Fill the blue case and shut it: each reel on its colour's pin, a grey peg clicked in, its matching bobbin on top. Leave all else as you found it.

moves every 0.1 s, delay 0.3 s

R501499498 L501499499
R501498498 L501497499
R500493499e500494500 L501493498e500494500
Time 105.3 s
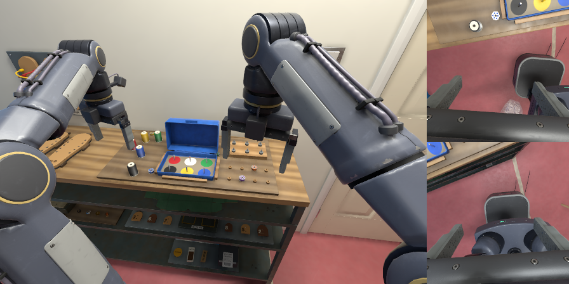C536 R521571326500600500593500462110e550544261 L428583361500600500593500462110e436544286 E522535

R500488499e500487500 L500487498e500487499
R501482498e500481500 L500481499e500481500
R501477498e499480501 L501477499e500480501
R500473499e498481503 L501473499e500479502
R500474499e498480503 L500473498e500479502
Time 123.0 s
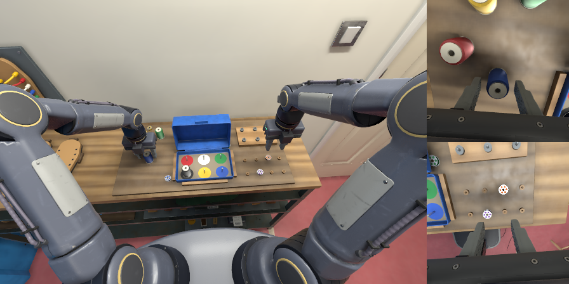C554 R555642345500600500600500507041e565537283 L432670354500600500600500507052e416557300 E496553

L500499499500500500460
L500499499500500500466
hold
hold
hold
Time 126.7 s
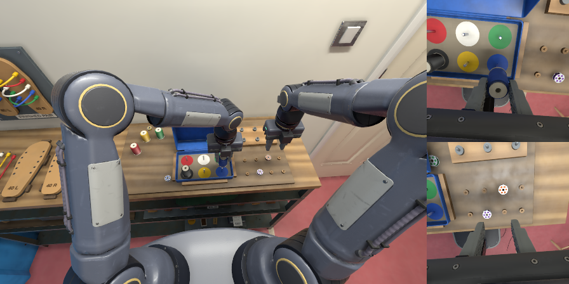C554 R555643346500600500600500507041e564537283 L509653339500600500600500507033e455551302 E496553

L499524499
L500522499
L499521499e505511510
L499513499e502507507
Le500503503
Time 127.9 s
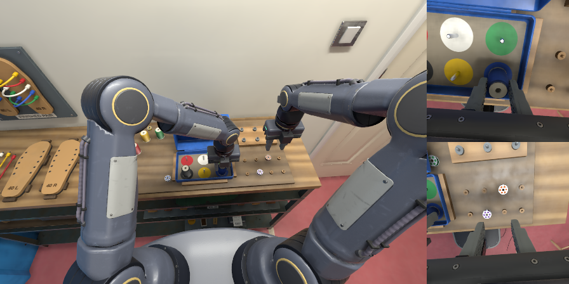C554 R555643345500600500600500507041e564537283 L509669339500600500600500507033e459558309 E496553

L499500499
L499498499
L499486499
L498473499500500500505
L489462501
L478458504
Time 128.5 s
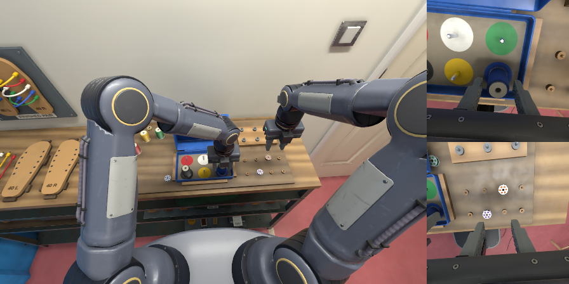C554 R555643345500600500600500507041e564537283 L509669339500600500600500507047e459558309 E496553

L464471507
L453487509
L447498510
L446502511
L445504511
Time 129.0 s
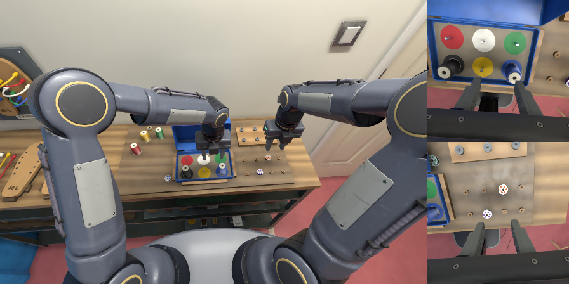C554 R555643346500600500600500507041e564537283 L497651342500600500600500507052e448549301 E496553

L446504511
L446504511e472503495
L448504511e474505496
L449505518
L454505526
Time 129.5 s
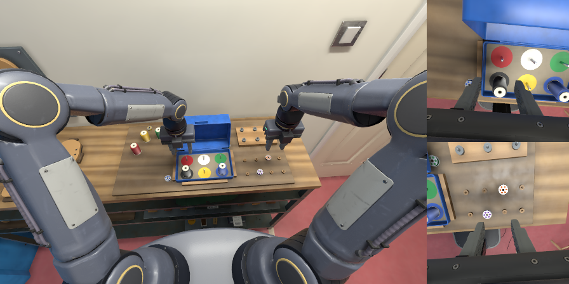C554 R555643346500600500600500507041e565537283 L468653348500600500600500507052e432548297 E496553

L465505537
L476504545
L484504550
L487504551
L490503542
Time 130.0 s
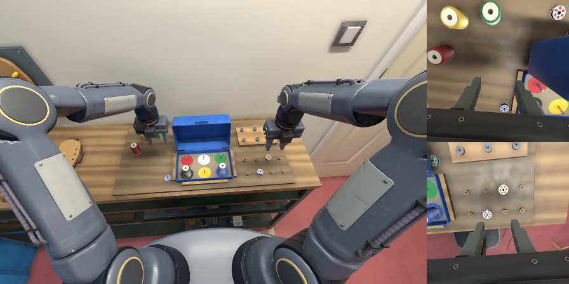C554 R555642346500600500600500507041e565537283 L444656363500600499600500507052e422554300 E496553

L492502532
L496501516
L500500504
hold
hold
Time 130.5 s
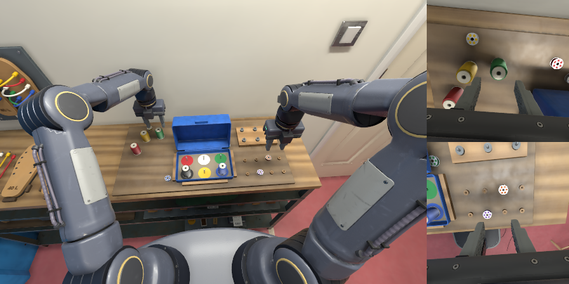C554 R555642345500600500600500507041e565537282 L438658386500600499600500507052e424569314 E496553

L500499499
hold
hold
L501499499
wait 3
L500506499
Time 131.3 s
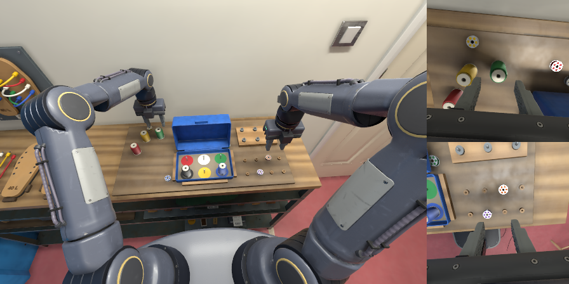C554 R555642345500600500600500507041e565537283 L438658386500600500600500507052e424569315 E496553

L500513499
L500520499
L500522499
L500521499
L500515499
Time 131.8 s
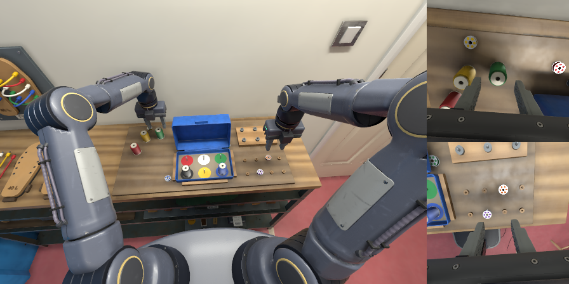C554 R555642345500600500600500507041e565537283 L438663386500600500600500507052e424571316 E496553

L500508498
hold
hold
L500499500501500500460
L500499500501500500460
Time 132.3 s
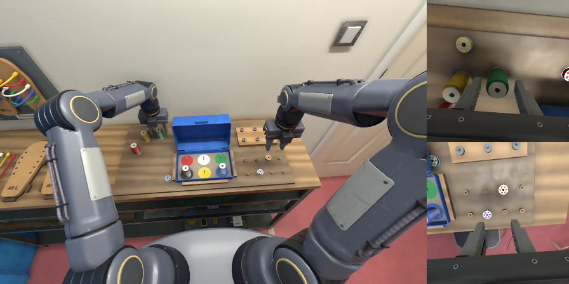C554 R555642345500600500600500507041e565537283 L438670386500600500600500507052e424575318 E496553

L500499499500500500460
L500499499500500500460
L500499499500500500490
L500499499500500500490
L500499499500500500490
hold
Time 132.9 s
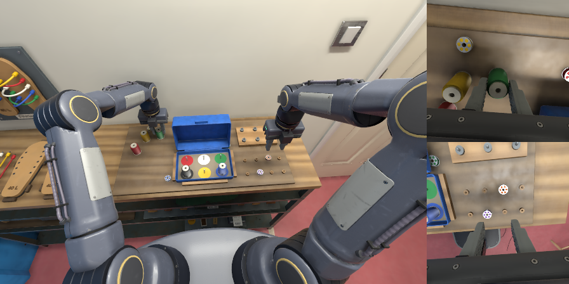C554 R555642345500600500600500507041e565537283 L438670386500600500600500507032e424574318 E496553

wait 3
L501489496
L502479490
L506475475e494475481
L509478461e493469474
L510478454e495467470
L512480454e497470469
Re496499502 L514480454e498472469
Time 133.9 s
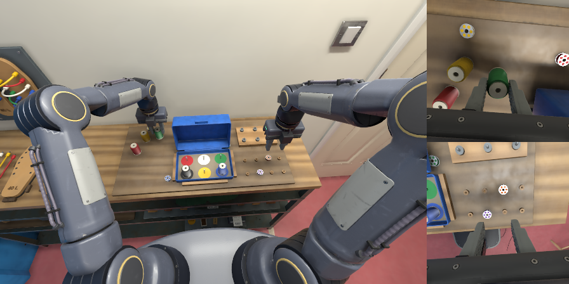C554 R555643345500600500600500507041e565537282 L440662378500600500600500507032e423568313 E496553

L518482457
L529488471
L542493486
L550497496
L551499500
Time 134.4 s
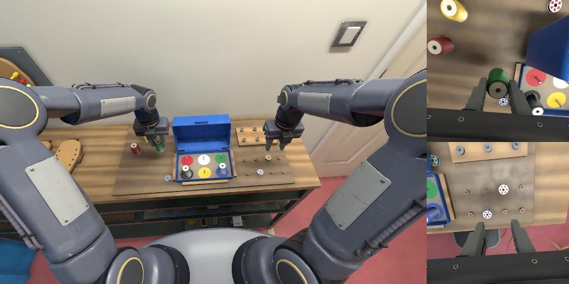C554 R555643346500600500600500507041e564537283 L448652355500600501600500507032e422551296 E496553

L552499501
L551499501
L551499501
L551499501
L550500501
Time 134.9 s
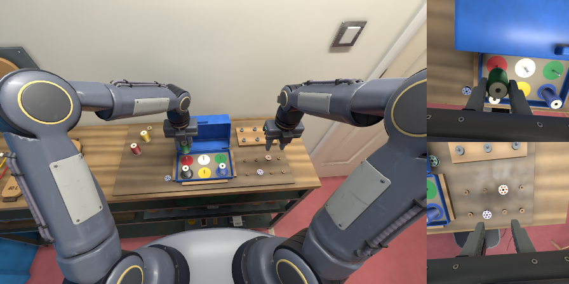C554 R555643345500600500600500507041e564537283 L475651354500600500600500507032e434550300 E496553

L548500501
L540502500e524512511
L528504500
L513503500
hold
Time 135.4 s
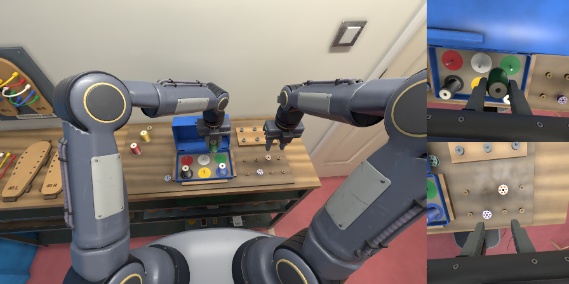C554 R555643345500600500600500507041e564537283 L504652355499600500600501507032e453556308 E496553

hold
L499500499
L499502499
L499511499
L499522500
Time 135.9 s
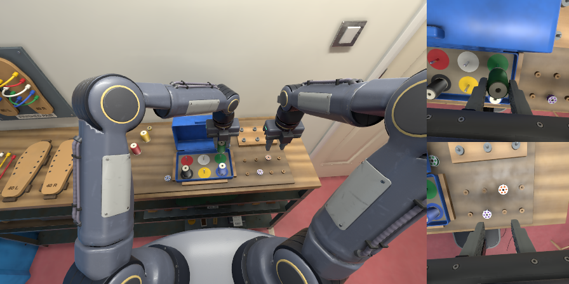C554 R555643345500600500600500507041e564537283 L508653355500600500600500507032e456557309 E496553

L499526500
L500524499
L499523498
L499521499
L500512499
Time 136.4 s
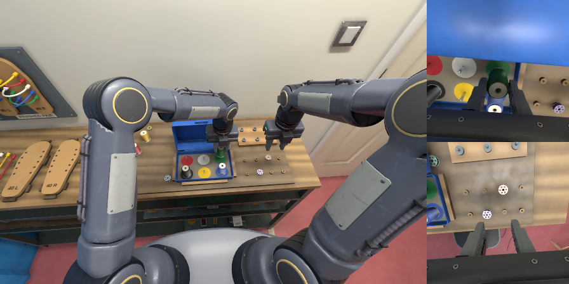C554 R555643345500600500600500507041e564537283 L508662355500600500600500507032e457561312 E496553

hold
L499500499
hold
L499500499500500500515
hold
hold
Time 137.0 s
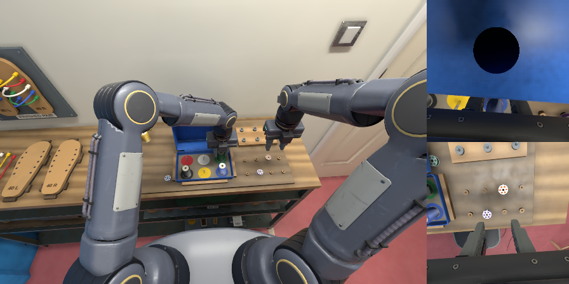C554 R555643345500600500600500507041e564537283 L508669355500600500600500507032e459564315 E496553

hold
hold
hold
L500496499
L500486499
L498474499500500500505
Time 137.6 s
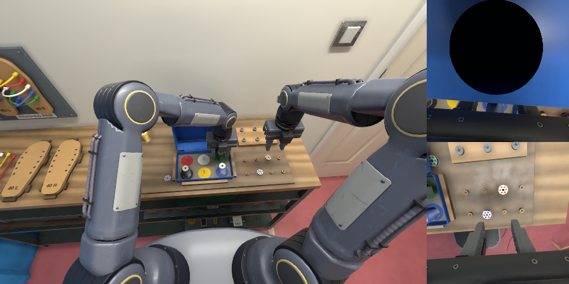C554 R555643345500600500600500507041e564537283 L508670355500600500600500507047e459564315 E496553

L490463499
L479458498
L463469498
L452486497
L447497497
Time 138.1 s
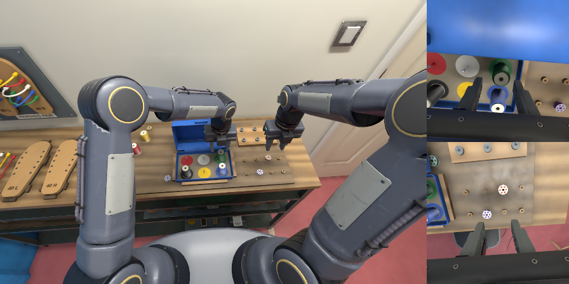C554 R555643345500600500600500507041e564537283 L503655355500600500600500507050e453557309 E496553

L447502497e466494490
L446504497e467497490
L447504497
L447504497
L447504498
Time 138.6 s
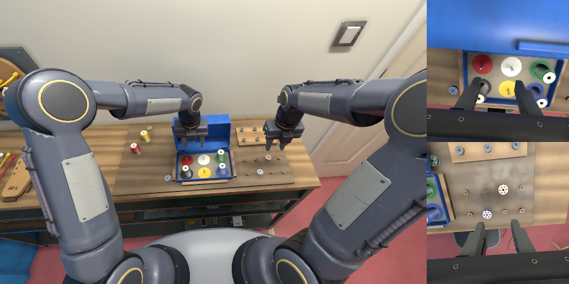C554 R555643345500600500600500507041e564537283 L475652354500600500600500507052e435551301 E496553

L445505501
L447505504
L448504509
L448504513
L450504515
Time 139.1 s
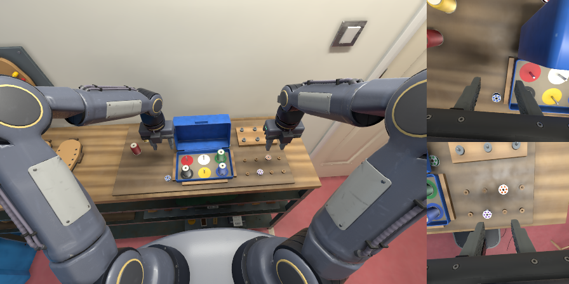C554 R555642346500600500600500507041e564537283 L449655354500600500600500507052e424550296 E496553

L451504516
L459503514
L470503511
L485501505
L495499501
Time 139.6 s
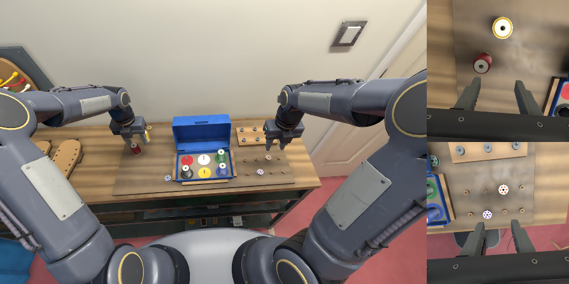C554 R555642345500600500600500507041e564537283 L420657363500600500600500507052e413556297 E496553

hold
L501499499
hold
hold
L501500499
hold
